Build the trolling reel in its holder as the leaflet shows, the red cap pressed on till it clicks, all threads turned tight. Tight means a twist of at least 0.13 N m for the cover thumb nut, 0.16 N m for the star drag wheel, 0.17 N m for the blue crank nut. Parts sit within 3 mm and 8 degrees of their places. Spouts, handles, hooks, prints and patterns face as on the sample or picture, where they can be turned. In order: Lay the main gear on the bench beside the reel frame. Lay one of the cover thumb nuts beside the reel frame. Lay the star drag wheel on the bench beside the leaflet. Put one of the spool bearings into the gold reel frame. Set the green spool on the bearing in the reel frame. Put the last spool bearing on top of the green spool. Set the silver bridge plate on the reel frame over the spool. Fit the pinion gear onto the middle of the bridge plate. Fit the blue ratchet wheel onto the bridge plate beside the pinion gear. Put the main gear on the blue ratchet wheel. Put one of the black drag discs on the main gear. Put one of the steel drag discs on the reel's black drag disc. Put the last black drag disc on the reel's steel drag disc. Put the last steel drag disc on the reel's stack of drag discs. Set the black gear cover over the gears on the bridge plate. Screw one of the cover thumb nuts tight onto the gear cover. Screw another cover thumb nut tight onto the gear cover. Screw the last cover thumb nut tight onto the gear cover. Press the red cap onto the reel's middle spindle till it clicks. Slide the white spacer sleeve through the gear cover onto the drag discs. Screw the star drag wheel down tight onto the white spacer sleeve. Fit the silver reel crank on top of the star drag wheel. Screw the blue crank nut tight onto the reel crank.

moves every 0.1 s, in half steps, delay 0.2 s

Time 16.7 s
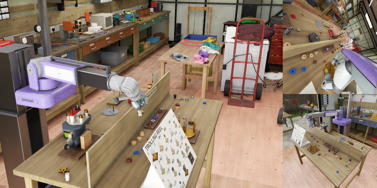C521 R504669614534594500500500600011t517525604i517571605m507533570r492529564l483531557e467621601

B522512501
B511506500
hold
hold
hold
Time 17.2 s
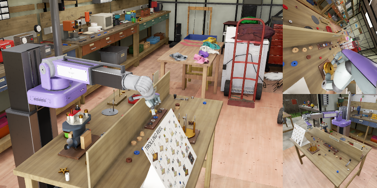C521 R518669616534594500500500600011t517525604i517571605m507533570r492529564l483531557e484621604

hold
hold
hold
R490500516500514500500
R485504533500526500500
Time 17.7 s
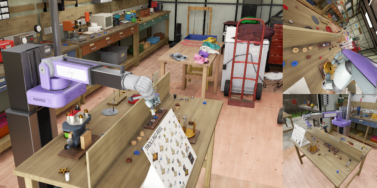C521 R518669616534594500500500600011t517525604i517571605m507533570r492529564l483531557e484621604

R486514542500536500500
R499526538500538500500
R520548531500540500500
R541566524500538500500
R562574519499536499500
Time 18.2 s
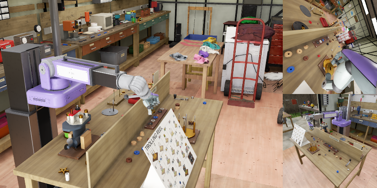C521 R516672622533594493521500598011t517525604i517571605m507533570r492529564l483531557e477624613

R578574518500534497500
R591556528500536497500
R598532538499538499500
R599502550499540499500
R598486555499540499500
